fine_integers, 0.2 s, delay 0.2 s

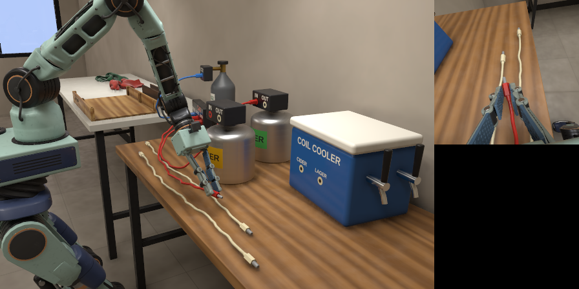R 393 -318 76, 2 -63 -77, -100 -5 2, 17. Base. Camera -205 -1123 542, 58 75 -32, 79 -61 -1
39314,-31770,7617,18793,-17648,6483,1666,0,0,0

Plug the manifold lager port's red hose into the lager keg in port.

41614,-28443,18172,19610,-15963,6983,19,5,2,0
